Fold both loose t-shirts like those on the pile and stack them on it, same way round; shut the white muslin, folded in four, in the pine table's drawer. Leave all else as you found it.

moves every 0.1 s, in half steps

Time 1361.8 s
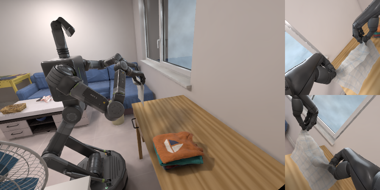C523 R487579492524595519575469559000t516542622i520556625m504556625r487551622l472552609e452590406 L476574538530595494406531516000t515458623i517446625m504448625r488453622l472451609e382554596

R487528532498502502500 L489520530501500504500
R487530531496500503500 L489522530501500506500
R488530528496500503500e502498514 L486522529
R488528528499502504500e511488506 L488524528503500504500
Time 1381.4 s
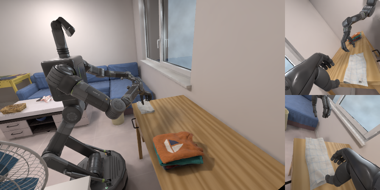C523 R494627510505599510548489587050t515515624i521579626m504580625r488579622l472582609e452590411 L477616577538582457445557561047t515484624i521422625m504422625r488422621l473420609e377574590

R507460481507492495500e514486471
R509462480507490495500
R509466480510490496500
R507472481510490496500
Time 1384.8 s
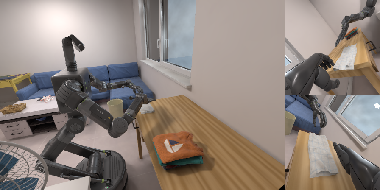C523 R498641503508597523535476591028t554605574i526643597m504653602r483645597l460623585e454614400 L477642577538582457445557561047t515484624i521422625m504422625r488422621l473420609e378611583

R500540498500500500500t501499500e507554503 L499538496e505564491
R500538498t499500500e507556503 L500536498e506566489
R498528498t497501500e509554503 L498528498e505564491
Rt499500500e509540503 L500512498e505552491
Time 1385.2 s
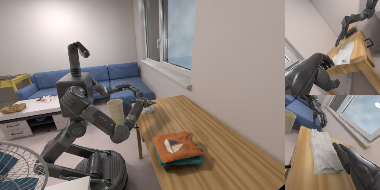C523 R498649503508597522535476591028t554605574i526643597m504653602r483645597l460623585e455625401 L477649577538582457445557561047t515484624i521422625m504422625r488422621l473420609e379624581

R500500498500500498500t498501500 Le505528491
R500494498t502499500 L500494498
hold
hold
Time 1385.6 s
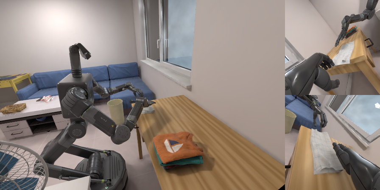C523 R498648503509597522535476591029t555604574i526643597m504653602r483645597l460623585e456627401 L477648577538582457445557561047t515484624i521422625m504422625r488422621l473420609e380627580

hold
R498500512504494499500t501500500 L499500496500502498500
R498500525508486499500
R498502535512480496500 L500500498497504496500
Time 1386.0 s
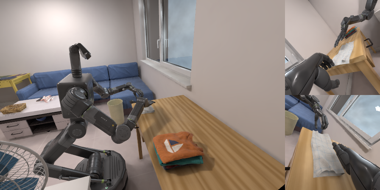C523 R498648506508596526529473592029t556604574i526643597m504653602r483645597l460623585e457627402 L477649576539581456446558561047t515484624i521422625m504422625r488422621l473420609e380628580

R496502541512478496500 L500500498497504496500
R497504543512476498500t501500500 L500502498495506497500
R497504543514476498500 L500502498495506497500
R496506541514476498500 L502502498495506497500
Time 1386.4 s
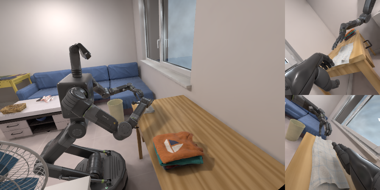C523 R497650516505593535513464593030t557603574i526643597m504653602r483645597l460623585e458626408 L477649576539579452450562561047t515484624i521422625m504422625r488422621l473420609e383628579

R496510541514478498500t497501500 L501502496497506496500
R498512537512480498500t496501500 L499502496497506496500
R497512533510482500500t497501500 L500502498495508497500
R498512525508486501500t501500500 L502502498495508497500
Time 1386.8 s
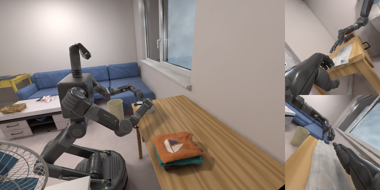C523 R497652524499590543500457590029t554604574i526643597m504653602r483645597l460623585e458626416 L478650576538576448455565562047t515484624i521422625m504422625r488422621l473420609e386628578

R497514519506488499500 L502502498495508497500
R498518511504492499500t501500500 L501502496495506497500
R499518504t501500500 L499502496493506497500
R500522498 L500502498495506495500
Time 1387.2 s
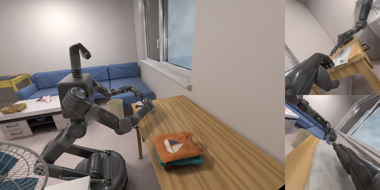C523 R496656526497589545495455589029t556604574i526643597m504653602r483645597l460623585e457627420 L478651576538573443460568561047t515484624i521422625m504422625r488422621l473420609e390627578

R498524498t499500500 L502500498495508495500
R498526498t499500500 L502502498495508497500
R498522498 L502502498496506499500
R500520498 L500502498496506499500
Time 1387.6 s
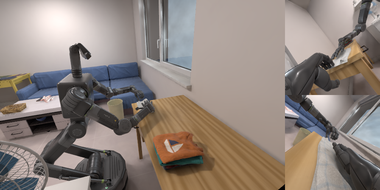C523 R496661526497589545496455589029t555604574i526643597m504653602r483645597l460623585e455629421 L479652575536570439464571561047t515484624i521422625m504422625r488422621l473420609e394626577

R500518498 L499500496495506497500
R500516498 L499500496495506497500
R500512498 L500500498
R498510498 L500500498498504498500
